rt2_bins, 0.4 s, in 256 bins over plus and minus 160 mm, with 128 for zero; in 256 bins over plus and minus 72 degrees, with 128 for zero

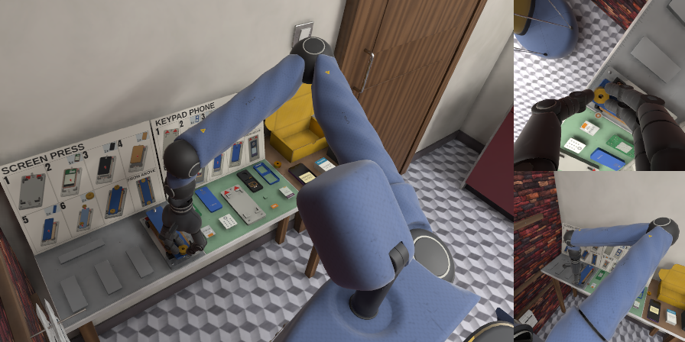R 581 -16 64, 0 0 -100, 88 47 0, 17, tips 0 -20 176, 15 18 177, -15 20 177. Base. Camera -37 348 1057, 51 -52 -69, -64 -76 9

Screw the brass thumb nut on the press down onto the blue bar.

0 128 128 128 128 128 128 213 128 113 133 128 139 131 128 140 131 128 128 128
